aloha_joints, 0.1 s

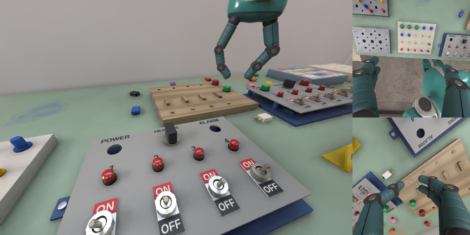R joints 76 71 -53 114 93 -96 3, 425 -244 118, 0 1 -100, 56 83 1, 28, tips 0 -23 146, 12 22 146, -12 22 147. L joints 15 138 24 103 -37 99 -59, 306 315 391, 0 0 -100, 0 -100 0, 126, tips 0 75 145, 12 -74 147, -12 -74 147. Torso joints 472. Base. Head -18 33. Camera 193 -27 183, 80 -26 -55, -30 -95 0
[0.269, 2.403, 0.422, 1.799, -0.644, 1.730, -1.024, 1.00, 0.000, 0.075, 0.145, 0.012, -0.074, 0.147, -0.012, -0.074, 0.147, 1.328, 1.244, -0.932, 1.983, 1.617, -1.670, 0.057, 0.22, 0.000, -0.023, 0.146, 0.012, 0.022, 0.146, -0.012, 0.022, 0.147, 0.472, 0.000, 0.000, 0.000, -0.309, 0.577]

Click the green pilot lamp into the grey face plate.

[0.267, 2.403, 0.422, 1.798, -0.644, 1.729, -1.025, 1.00, 0.000, 0.075, 0.145, 0.012, -0.074, 0.147, -0.012, -0.074, 0.147, 1.342, 1.219, -0.945, 1.776, 1.577, -1.680, 0.109, 0.23, 0.000, -0.023, 0.146, 0.012, 0.023, 0.146, -0.012, 0.023, 0.147, 0.472, 0.000, 0.000, 0.000, -0.309, 0.574]
